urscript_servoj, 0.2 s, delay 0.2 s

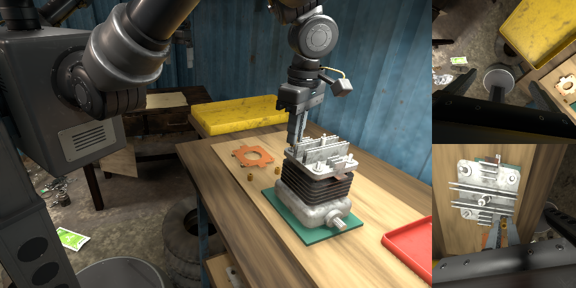R joints 0 132 -11 123 -57 28 -133, 330 -526 1040, 0 0 -100, -99 16 0, 13. L joints 127 0 -114 76 -77 42 163, 551 48 1102, 0 0 -100, 0 -100 0, 110. Torso joints 682. Camera -173 -690 1297, 70 53 -48, 61 -79 0
servoj([-0.0027, 2.2988, -0.1887, 2.1550, -0.9873, 0.4956, -2.3212]) # right
rq_move(225) # right
servoj([2.2195, -0.0004, -1.9876, 1.3249, -1.3471, 0.7271, 2.8396]) # left
rq_move(0) # left
set_torso([0.682])

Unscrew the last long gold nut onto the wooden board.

servoj([-0.0398, 2.3344, -0.1143, 2.1527, -0.9793, 0.5358, -2.2581]) # right
rq_move(255) # right
servoj([2.2182, -0.0026, -1.9907, 1.3193, -1.3469, 0.7291, 2.8356]) # left
